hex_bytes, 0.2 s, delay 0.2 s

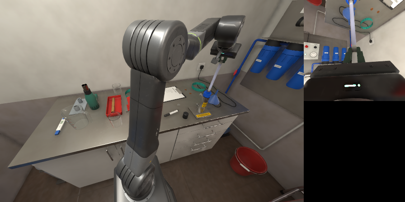R 394 187 585, 47 68 56, -77 0 64, 14. Base. Camera 610, 0 64 77, 100 0 0

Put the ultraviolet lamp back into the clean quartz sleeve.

8247FB821800800800E7C800800800
